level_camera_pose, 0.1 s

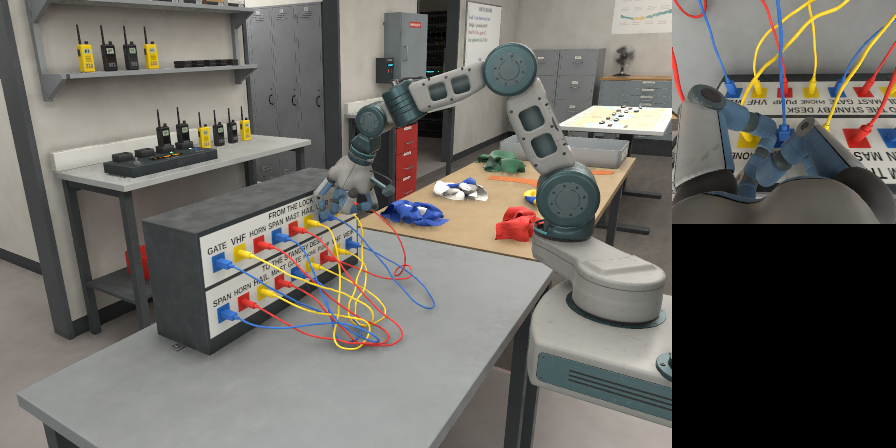R -7 378 1213, -34 91 25, -93 -29 -21, 34, tips 0 -25 127, -23 0 98, 0 28 157, -29 0 157. Base. Camera 571, -1 31 95, 100 2 0
R498595553466591525407471479034t500500500i500500500m500500500r500500500 B500500500

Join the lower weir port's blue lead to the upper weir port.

R504589549
